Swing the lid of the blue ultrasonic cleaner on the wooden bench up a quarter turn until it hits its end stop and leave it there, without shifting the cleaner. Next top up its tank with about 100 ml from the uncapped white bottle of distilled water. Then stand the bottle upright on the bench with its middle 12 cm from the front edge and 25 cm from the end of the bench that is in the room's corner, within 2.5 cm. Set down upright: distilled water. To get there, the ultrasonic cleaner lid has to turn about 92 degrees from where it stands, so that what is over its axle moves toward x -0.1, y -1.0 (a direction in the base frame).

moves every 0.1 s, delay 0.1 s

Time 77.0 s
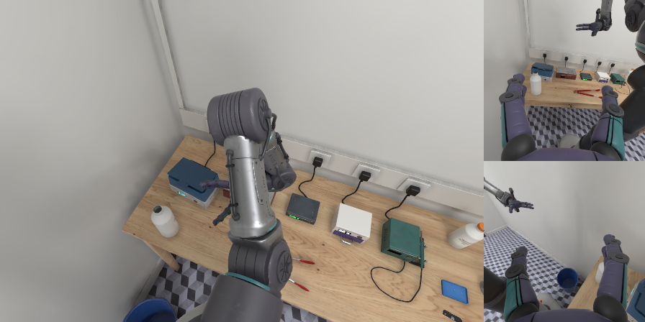C555 R479633316408519465465503594084t500450596i508549597m492549597e496574323 L420643240542513590591492458083t500550596i508451597m492451597e419599166

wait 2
R500503499498499497500
R500508498495497493500e498501501
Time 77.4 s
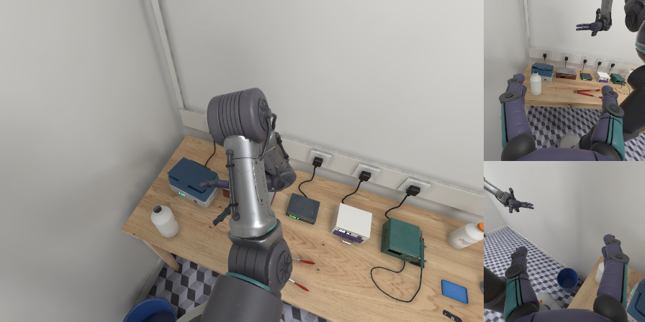C555 R479633316408519465465503594084t500450596i508549597m492549597e496574323 L420643240542513590591492458083t500550596i508451597m492451597e419599166

R500513497493495489500e498501501
R501518496491495484500e497502501
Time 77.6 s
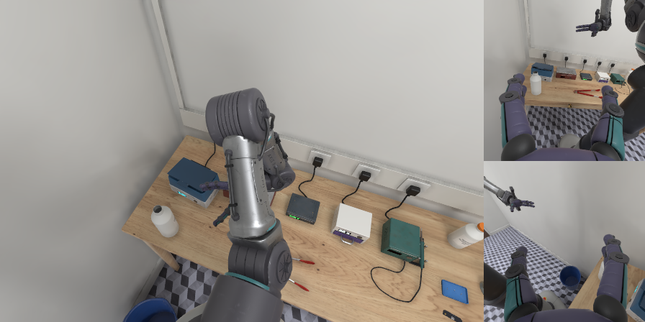C555 R479634315410522462463508593084t500450596i508549597m492549597e496574323 L419643240542513590591491458083t500550596i508451597m492451597e419599166

R502522495489494479500e494503501
R503526496488494474500e493503501
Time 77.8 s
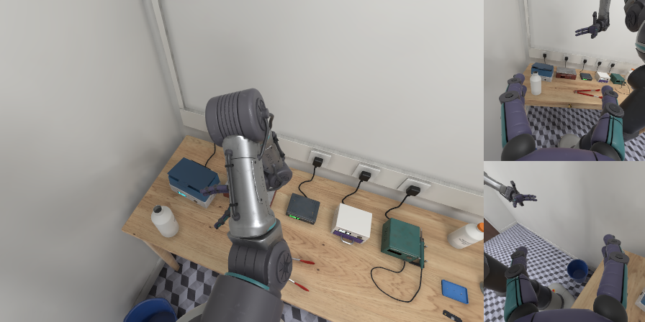C555 R479638314415530457461518590084t500450596i508549597m492549597e495575324 L420643240542513590591491458083t500550596i508451597m492451597e419599166

R504530498488495470500e492504502
R505534500490497466500e492505502
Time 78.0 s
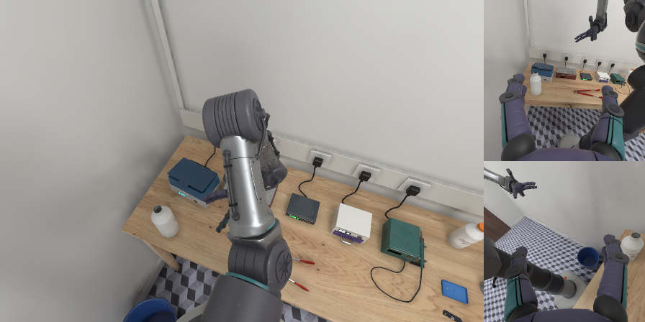C555 R480644313423541450462533586084t500450596i508549597m492549597e494575324 L419643240542513590591492458083t500550596i508451597m492451597e419599166

R507536504494500463500e491506501
R507536510498503462500e490506501
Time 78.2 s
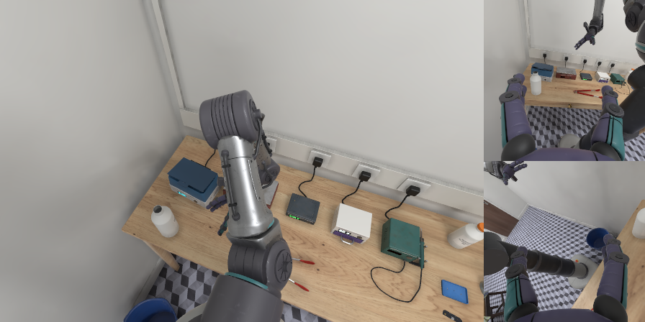C555 R481652313437554444470549582084t500450596i508549597m492549597e492577325 L420643240542513590591492458083t500550596i508451597m492451597e419599166

R505536516503506461500e489506501
R502535523509510463500e489507502
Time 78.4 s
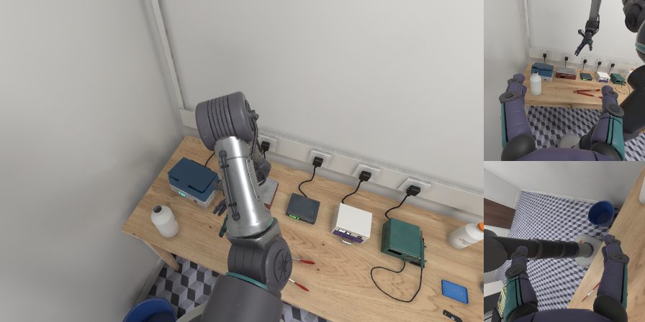C555 R483660315453569444486557581084t500450596i508549597m492549597e490578325 L419643240542513590591492458083t500550596i508451597m492451597e419599166

R498533529515515466500e489507501
R492529534520520471500e489508501
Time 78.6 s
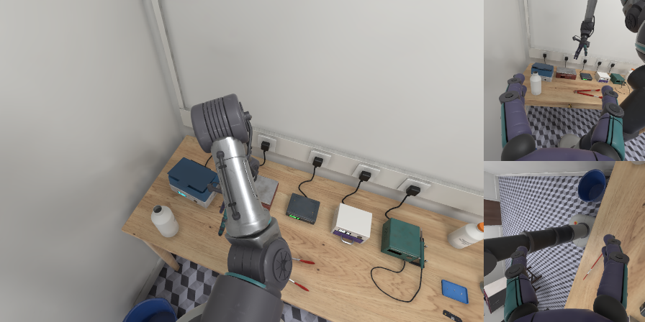C555 R484668320471582451507553585084t500450596i508549597m492549597e487580325 L419643240542513590591491458083t500550596i508451597m492451597e419599166

R485524539524523478500e489508501
R478519542527526486500e490508501
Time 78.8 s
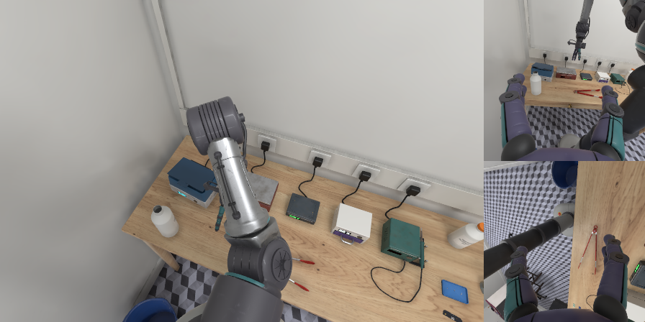C555 R482674327485593467529536588084t500450596i508549597m492549597e485581326 L420643240542513590591491458083t500550596i508451597m492451597e419599166

R471513541528528493500e490508500
R465506539528528501500
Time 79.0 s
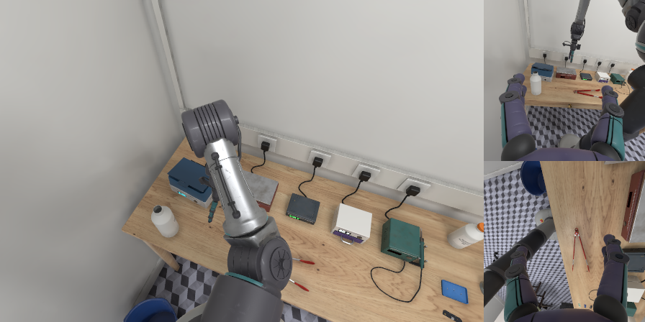C555 R478679337492599488548515586084t500450596i508549597m492549597e483583326 L419643240542513590591491458083t500550596i508451597m492451597e419599166

R461500535528528508500e492507500
R460495530525527514500e492507500
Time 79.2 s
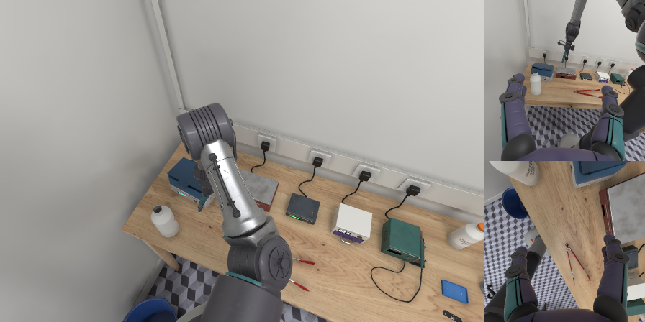C555 R470681345492599510565498576084t500450596i508549597m492549597e480585326 L420643240542513590591492458083t500550596i508451597m492451597e419599166

R459491525522525519500e492507500
R460489519519522522500e493507500
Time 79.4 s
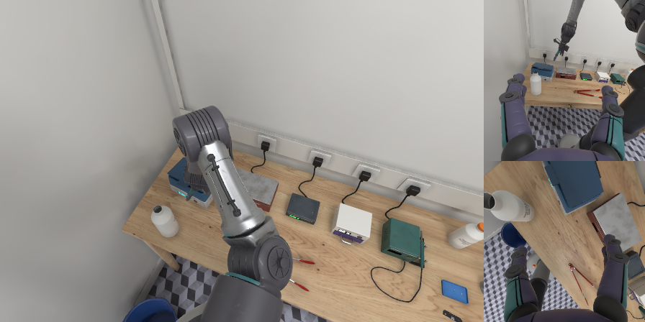C555 R462680352487594531579491560084t500450596i508549597m492549597e478586326 L420643240542513590591492458083t500550596i508451597m492451597e419599166

R463486514515519524500e494507500
R467485510512516524500e495506500
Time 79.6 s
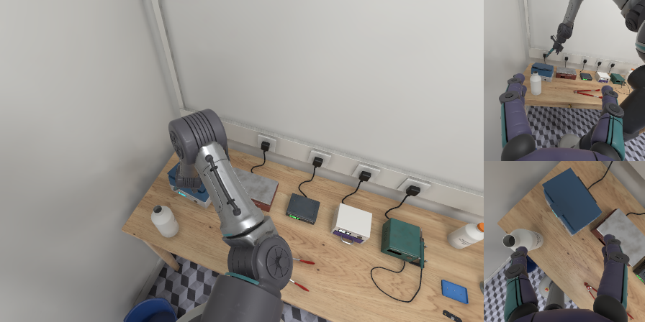C555 R453677357479586547589497545084t500450596i508549597m492549597e477588325 L420643240542513590591491458083t500550596i508451597m492451597e419599166

R471485507509513522500e496505500
R476486505507510520500e497504500
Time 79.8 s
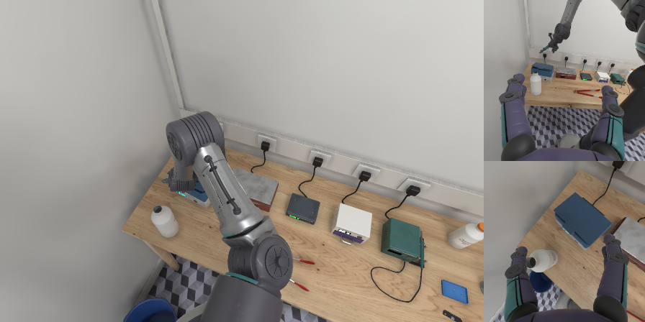C555 R445674359471577557593510534084t500450596i508549597m492549597e476589325 L420643240542513590591492458083t500550596i508451597m492451597e419599166

R481488503505508517500e497504500
R487492501503506512500e497504500
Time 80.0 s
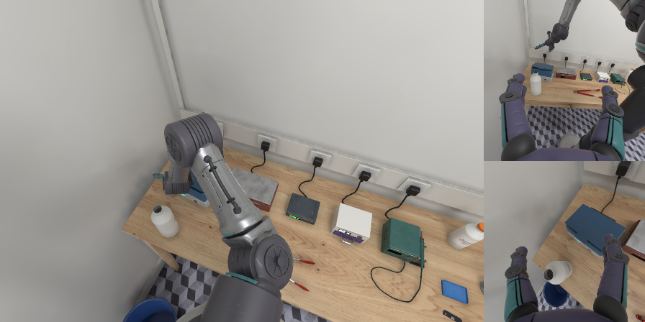C555 R439671361464568564593523528084t500450596i508549597m492549597e475590325 L420643240542513590591492458083t500550596i508451597m492451597e419599166

R493495500502503507500e498502500
hold
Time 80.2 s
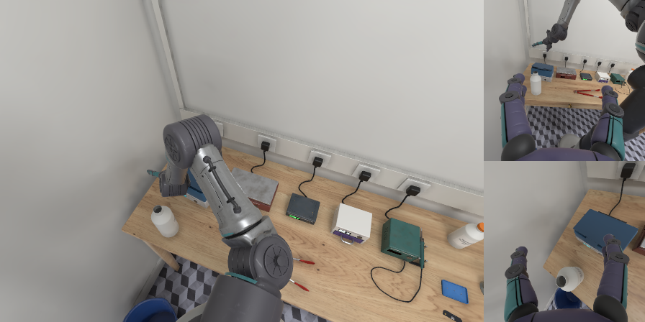C555 R436669361461563567592531524084t500450596i508549597m492549597e474591325 L420643240542513590591492458083t500550596i508451597m492451597e419599166

hold
hold
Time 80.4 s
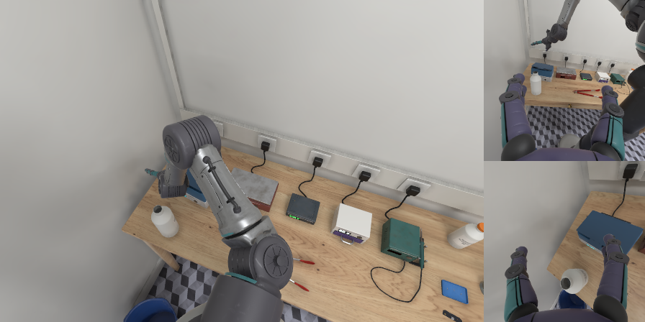C555 R436668361460562568591533524084t500450596i508549597m492549597e474591325 L420643240542513590591491458083t500550596i508451597m492451597e419599166

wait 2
R500503500e500504500 L500503500e501503499
R500509500e500510500 L500509500e501510499
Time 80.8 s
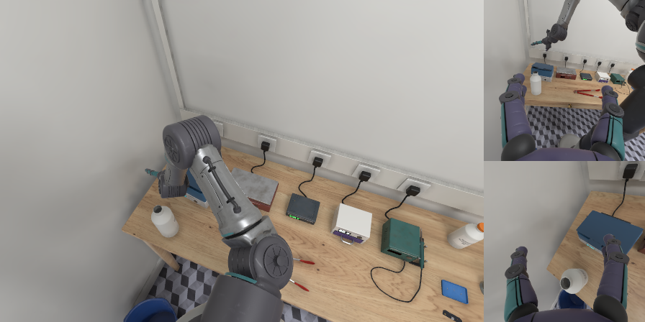C555 R436669361460562568591533524084t500450596i508549597m492549597e474591325 L420643240542513590591491458083t500550596i508451597m492451597e419599166

R500516500e500517500 L500516500e500517499
R500522500e499522501 L501522500e499521501
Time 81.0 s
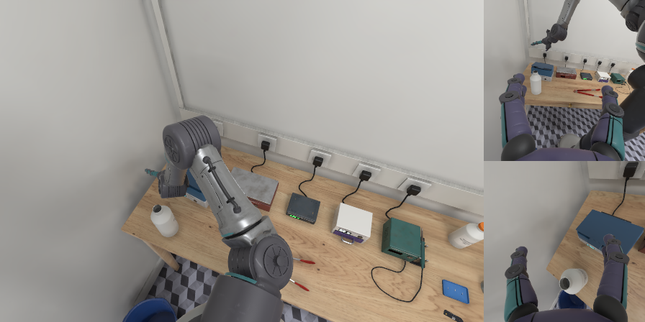C554 R438666363460562568591533524084t500450596i508549597m492549597e477589328 L423641243542513590591492459083t500550596i508451597m492451597e423597168

R500525500e499525501 L501525500e499522502
R501524500e499524501 L500524500e499523501
